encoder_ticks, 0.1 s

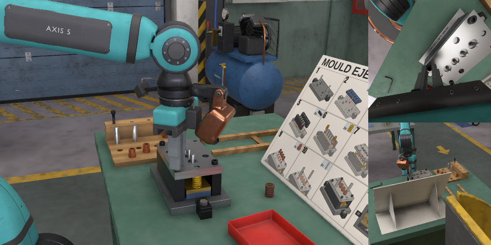R joints 13 -29 130 0 80 25, 347 -67 101, 0 0 -100, 62 79 0, 12. Camera 171 -744 431, 26 91 -34, 96 -27 -1
2200,1712,3527,2051,2953,2328,12

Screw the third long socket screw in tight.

2198,1711,3528,2047,2947,2718,0
